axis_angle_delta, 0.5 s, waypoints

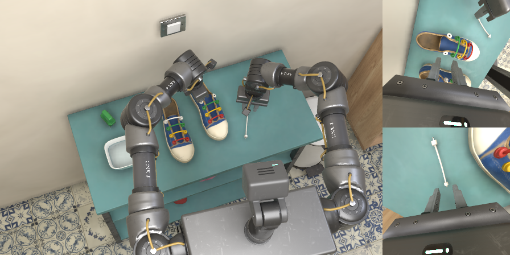R 584 -195 852, 0 0 -100, 38 93 0, 31. L 627 -8 956, 5 -20 -98, -97 -25 0, 26. Base. Camera -175 261 2674, 37 -11 -92, -23 -97 3

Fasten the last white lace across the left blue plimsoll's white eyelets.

right position: -0.1 0.1 -2.6; rotation: 0.36 0.26 0.90 0.9; gripper: 2.4
left position: 0.0 0.0 0.0
base: 0.0 0.0 0.0
